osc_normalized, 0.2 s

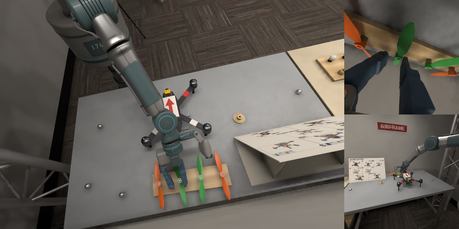R 912 57 43, 72 -16 -68, 23 97 1, 33. Base. Camera 968 73 684, -45 10 -89, 45 89 -12

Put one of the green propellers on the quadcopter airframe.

[0.000, -0.010, -0.002, 0.000, 0.000, 0.000, 0.26, 0.000, 0.000, 0.000]
